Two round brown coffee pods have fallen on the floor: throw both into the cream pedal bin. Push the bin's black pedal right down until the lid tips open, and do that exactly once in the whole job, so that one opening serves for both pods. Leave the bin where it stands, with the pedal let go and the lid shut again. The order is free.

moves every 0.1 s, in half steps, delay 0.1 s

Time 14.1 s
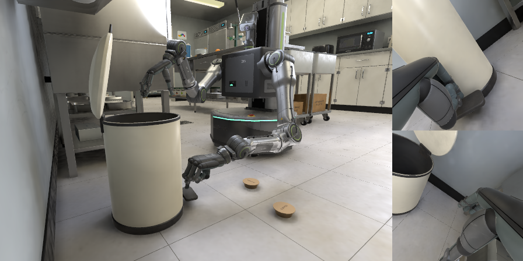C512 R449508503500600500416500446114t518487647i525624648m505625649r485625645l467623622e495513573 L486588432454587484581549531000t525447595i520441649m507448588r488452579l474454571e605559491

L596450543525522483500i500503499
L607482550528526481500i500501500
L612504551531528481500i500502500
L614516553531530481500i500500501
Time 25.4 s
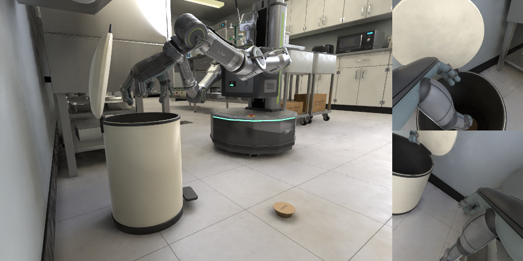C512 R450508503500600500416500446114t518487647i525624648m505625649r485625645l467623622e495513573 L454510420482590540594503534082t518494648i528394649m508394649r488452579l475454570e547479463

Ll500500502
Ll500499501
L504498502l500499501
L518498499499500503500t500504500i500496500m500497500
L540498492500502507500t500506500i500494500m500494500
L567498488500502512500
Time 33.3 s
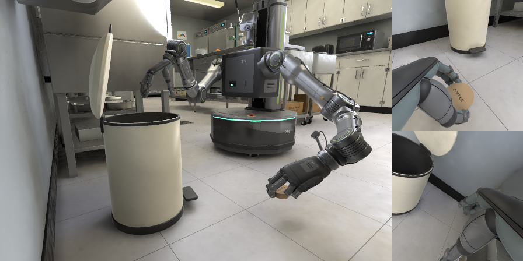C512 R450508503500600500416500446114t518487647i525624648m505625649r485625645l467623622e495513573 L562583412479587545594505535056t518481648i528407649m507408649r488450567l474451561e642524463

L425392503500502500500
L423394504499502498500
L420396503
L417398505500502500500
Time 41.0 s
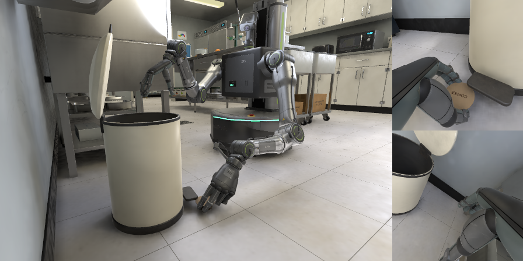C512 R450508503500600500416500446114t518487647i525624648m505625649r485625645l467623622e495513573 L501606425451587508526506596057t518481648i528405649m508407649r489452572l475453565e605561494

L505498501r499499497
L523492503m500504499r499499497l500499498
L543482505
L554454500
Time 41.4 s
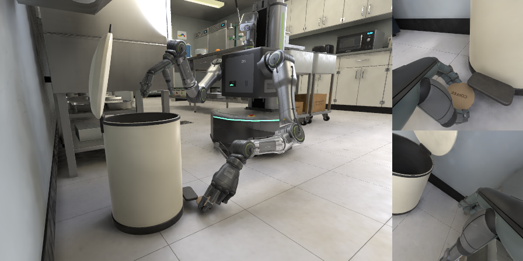C512 R450508503500600500416500446114t518487647i525624648m505625649r485625645l467623622e495513573 L503605425451587508526505596056t518481648i528406649m508408649r488451569l475452562e609561494

L552422497t502489499m500502499r500498498l500499499
L542394491500506500500
L532378490499510498500
L517368490500516496500
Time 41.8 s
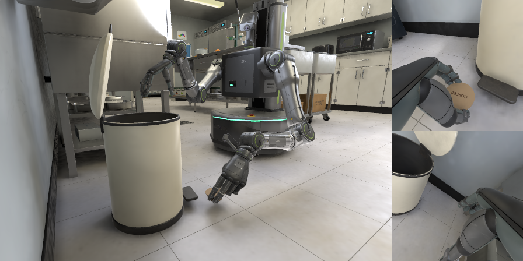C512 R450508503500600500416500446114t518487647i525624648m505625649r485625645l467623622e495513573 L512592424451587509527506596056t518481648i528406649m508408648r488449567l474451561e620556488

L505364490500518496500
L495362487500522496500
L487362487498524497500
L481364488497526495500
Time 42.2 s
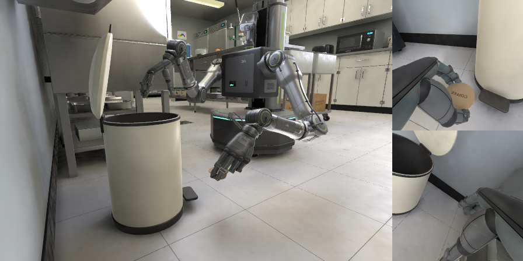C512 R449508503500600500416500446114t518487647i525624648m505625649r485625645l467623622e495513573 L513570423455588513537505593056t518481648i528406649m508408648r488449567l474451561e622545474

L478364490497526495500
L473366490498526497500
L469366488498528497500
L463368489498528497500
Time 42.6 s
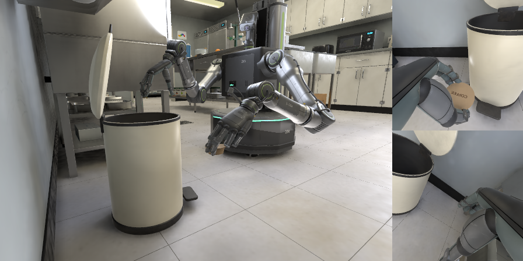C512 R450508503500600500416500446114t518487647i525624648m505625649r485625645l467623622e495513573 L509547421459590518551506586056t518481648i528406649m508408648r488449567l474451561e618530462

L457370491498530497500
L448374491498530497500
L439380492498532497500
L424390494499534498500
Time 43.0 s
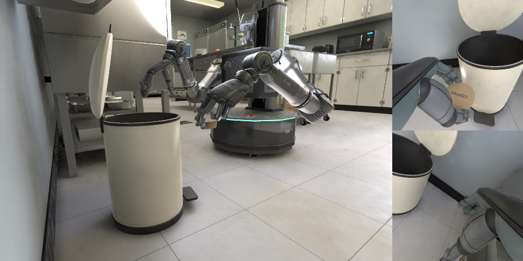C512 R450508503500600500416500446114t518487647i525624648m505625649r485625645l467623622e495513573 L501525419466591524566505575056t518481648i528406649m508408648r488449567l474451561e604517454

L411404495500536500500
L393428497500536500500
L383450500500534500500
L384472504502532499500
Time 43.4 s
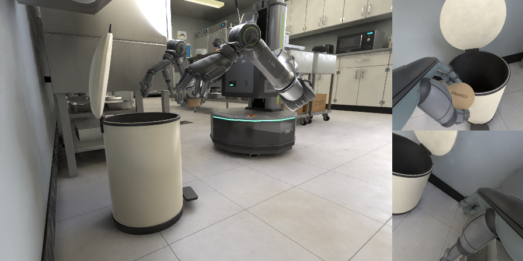C512 R450508503500600500416500446114t518487647i525624648m505625649r485625645l467623622e495513573 L485509418473591532581504558056t518481648i528406649m508408648r488449567l474451561e580504453

L389490506502528499500
L400500504500522500500
L414506500498518501500
L426506498498514501500
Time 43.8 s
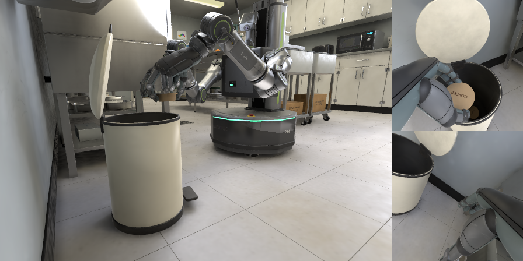C512 R450508503500600500416500446114t518487647i525624648m505625649r485625645l467623622e495513573 L466508419480590538590502543056t518481648i528406649m508408648r488449567l474451561e559492458

L436508501498512501500
L446508507498510501500
L463508508498506501500
hold
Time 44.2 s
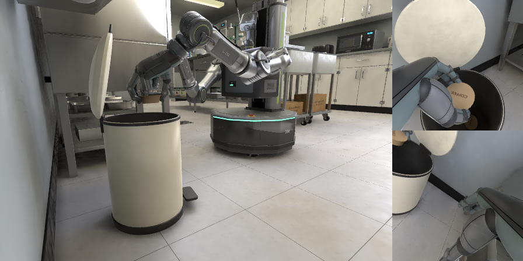C512 R449508503500600500416500446114t518487647i525624648m505625649r485625645l467623622e495513573 L456509420482590540594503535056t518481648i528406649m508408648r488449567l474451561e549482462

L494502501
hold
hold
L503498501500500500500t500490499i500507499m500502500
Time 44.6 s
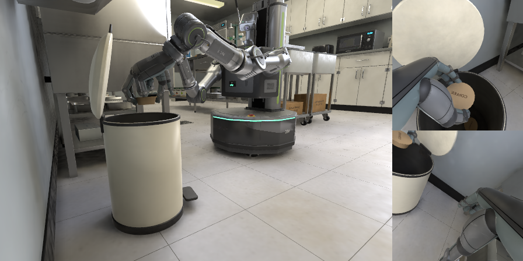C512 R450508503500600500416500446114t518487647i525624648m505625649r485625645l467623622e495513573 L453510420483590540594503534056t518481648i528406649m508408648r488449567l474451561e546479463

Lt500496500i500503500m500501500
Lt501500500i500499500m500499500
Lt501500500
Lt500501500i500499500m500499500
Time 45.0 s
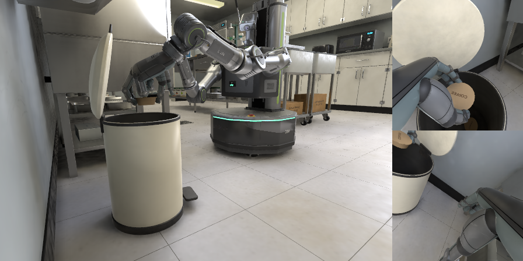C512 R450508503500600500416500446114t518487647i525624648m505625649r485625645l467623622e495513573 L454510420483590540594503534059t518482648i528405649m508407649r488449567l474451561e546479463

Lt500501500m500499500
Lt500502500i500498500m500498500
Lt500506500i500495500m500495500r500501502l500501502
Lt500509500i500492500m500491500r500503504l500502504
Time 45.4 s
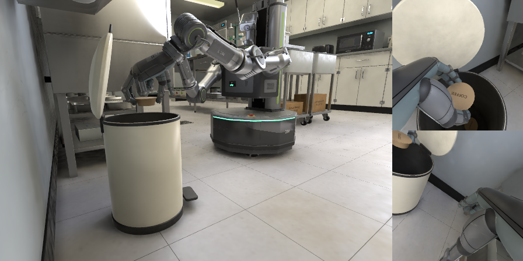C512 R450508503500600500416500446114t518487647i525624648m505625649r485625645l467623622e495513573 L454510420483590540594503534063t518484648i528403649m508405649r488449567l474451561e546479463

Lt500509500i500492500m500491500r500502507l500501503
Lr500501505l501501507
Li500498500l501501505
Lr500500502l501501505
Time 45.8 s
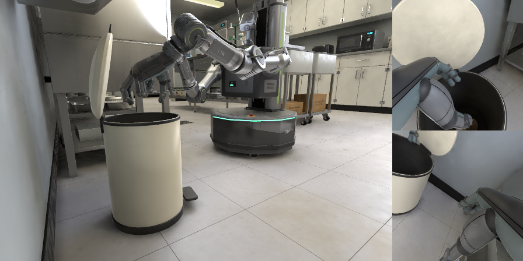C512 R450508503500600500416500446114t518487647i525624648m505625649r485625645l467623622e495513573 L454510420483590540594503534081t518493648i528394649m508396649r488452573l474453566e546479463

Lr500500502
Lr500500502
Lr500500502
Lr500500503
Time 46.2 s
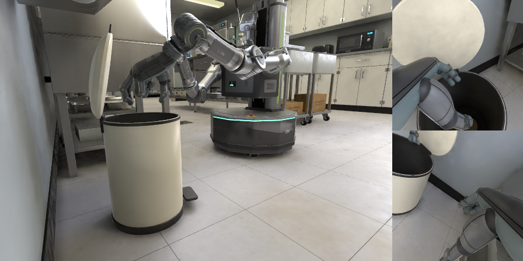C512 R450508503500600500416500446114t518487647i525624648m505625649r485625645l467623622e495513573 L454510420483590540594503534082t518494648i528394649m508395649r488452576l475454571e546479463

Lr500500502
hold
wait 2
L503498505
hold
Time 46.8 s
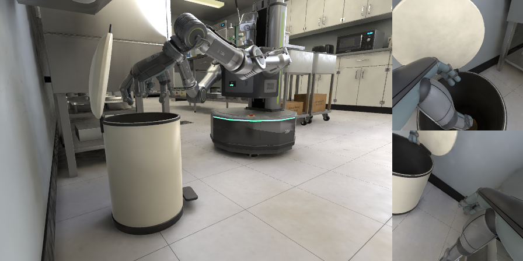C512 R450508503500600500416500446114t518487647i525624648m505625649r485625645l467623622e495513573 L454510420483590540594503534082t518495648i528394649m508395649r488452578l475454571e546479463

L503498505
hold
hold
L506484494499498505500t500501500i500499500m500498501
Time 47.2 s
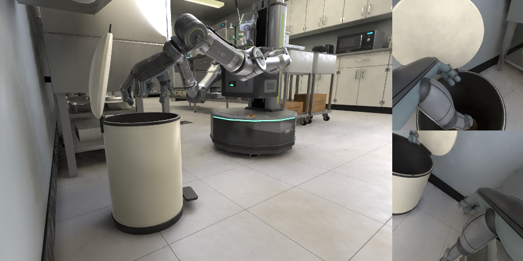C512 R450508503500600500416500446114t518487647i525624648m505625649r485625645l467623622e495513573 L454510420483590540594503534082t518495648i528394649m508395649r488452578l475454571e547480463

L510472485498494513500t500504500i500496500m500495501
L515456475497490523500t500506500i500495500m500494500
L520446472496488528500i500496500
L524438467496486533500t500502500
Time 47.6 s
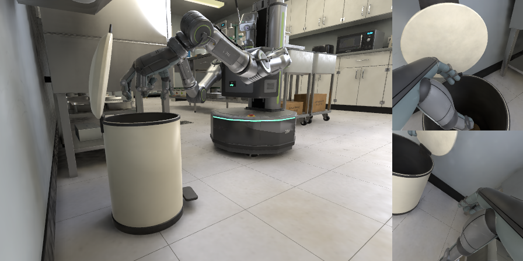C512 R450508503500600500416500446114t518487647i525624648m505625649r485625645l467623622e495513573 L455504416471588537591513539093t518500648i528389649m508389649r488452578l475454571e553485460

L526430466496484535500
L525430464497484537500
L522428463495482538500
L520430460495482538500
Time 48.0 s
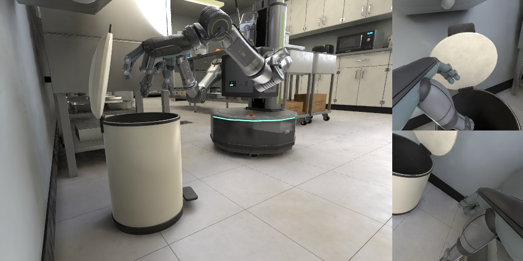C512 R450508503500600500416500446114t518487647i525624648m505625649r485625645l467623622e495513573 L459492409450581531582533547094t518500648i528389649m508389649r488452578l475454571e564491455

L516428460496482540500
L507428461496484540500
L496430463496484540500
L476432463495484538500
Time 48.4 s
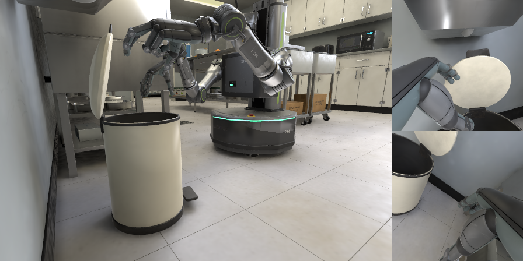C512 R450508503500600500416500446114t518487647i525624648m505625649r485625645l467623622e495513573 L459479401430567522567552553094t518500648i528389649m508389649r488452578l475454571e571494453

L453438465496484535500
L425450473497486530500
L408462483499490522500
L405478494498492513500
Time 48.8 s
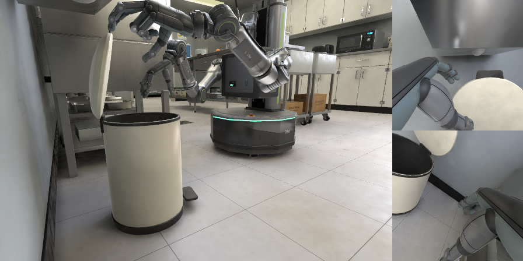C512 R450508503500600500416500446114t518487647i525624648m505625649r485625645l467623622e495513573 L448470396417554516552564556094t518500648i528389649m508389649r488452578l475454571e562489456

L416490504
L441514514
L463534527498498501500
L482548532
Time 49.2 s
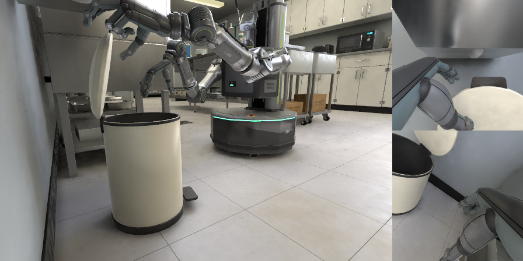C512 R450508503500600500416500446114t518487647i525624648m505625649r485625645l467623622e495513573 L436471397415552514549566557094t518500648i528389649m508389649r488452578l475454571e552483460

L494550536
L515538533
L536528532
L552518529
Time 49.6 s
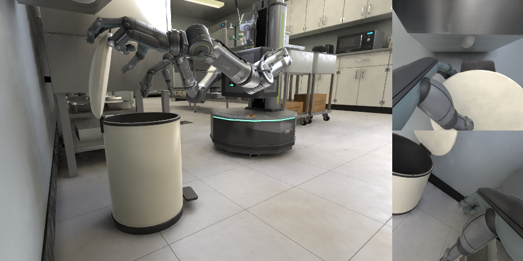C512 R449508503500600500416500446114t518487647i525624648m505625649r485625645l467623622e495513573 L437479402415552513549566557094t518500648i528389649m508389649r488452578l475454571e556496461

L559514528
L560514527
L559514528
L559514528
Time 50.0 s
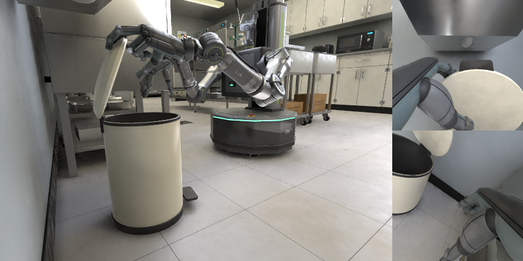C512 R450508503500600500416500446114t518487647i525624648m505625649r485625645l467623622e495513573 L448482407415551512549566557094t518500648i528388649m508388649r488452578l475454571e568507459

L560510522
L571486506
L584462492
L596446494
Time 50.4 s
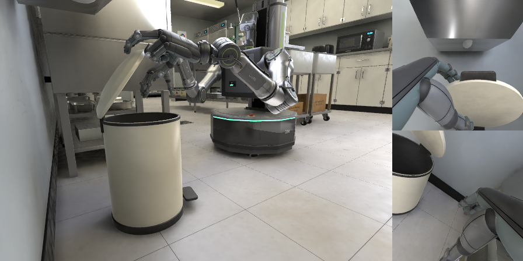C512 R450508503500600500416500446114t518487647i525624648m505625649r485625645l467623622e495513573 L460481408415551513549566557094t518500648i528388649m508388649r488452578l475454571e580512456

L601452509
L599468536
L595484557
L592492571
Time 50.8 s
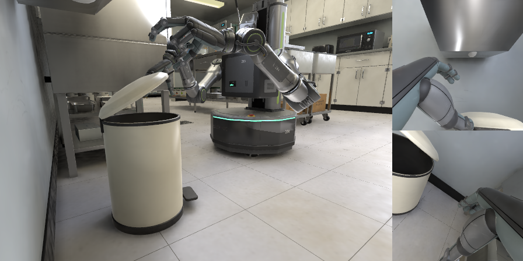C512 R450508503500600500416500446114t518487647i525624648m505625649r485625645l467623622e495513573 L477475413415551512548566557094t518500648i528388649m508388649r488452578l475454571e600511452

L587496576
L580496571
L570498563
L556498550
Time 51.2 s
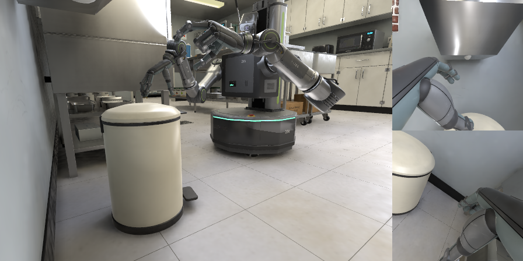C512 R450508503500600500416500446114t518487647i525624648m505625649r485625645l467623622e495513573 L492475425415551512548566557094t518500648i528388649m508388649r488452578l475454571e620510451

L541498538
L523498523
hold
hold
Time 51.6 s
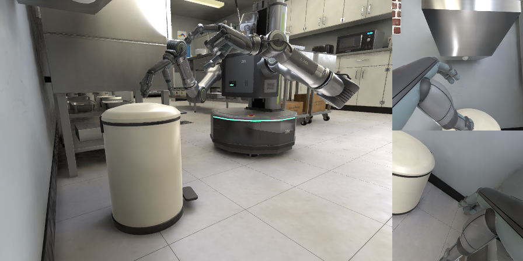C512 R450508503500600500416500446114t518487647i525624648m505625649r485625645l467623622e495513573 L497475430415551513549566557094t518500648i528388649m508388649r488452578l475454571e628507451

hold
L501496502
hold
hold
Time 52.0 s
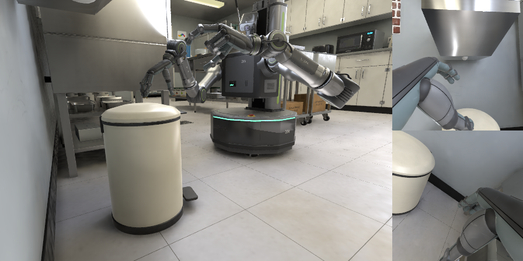C512 R450508503500600500416500446114t518487647i525624648m505625649r485625645l467623622e495513573 L497475430415551513549566557094t518500648i528388649m508388649r488452578l475454571e628507451

hold
hold
hold
hold
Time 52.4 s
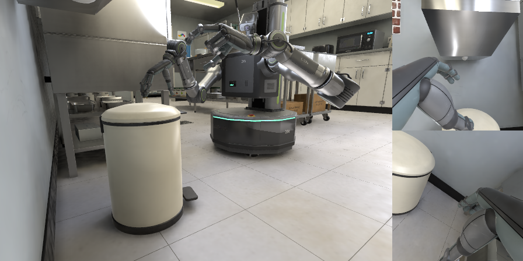C512 R450508503500600500416500446114t518487647i525624648m505625649r485625645l467623622e495513573 L497475430415551513549566557094t518500648i528388649m508388649r488452578l475454571e628507451

hold
hold
hold
hold
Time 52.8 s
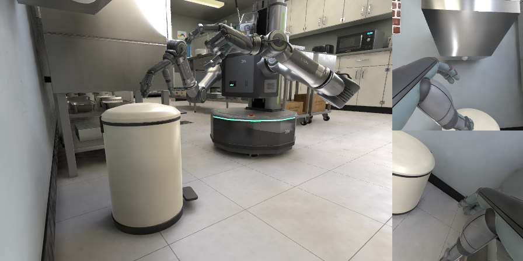C512 R450508503500600500416500446114t518487647i525624648m505625649r485625645l467623622e495513573 L497475430415551513549566557094t518500648i528388649m508388649r488452578l475454571e628507451

done
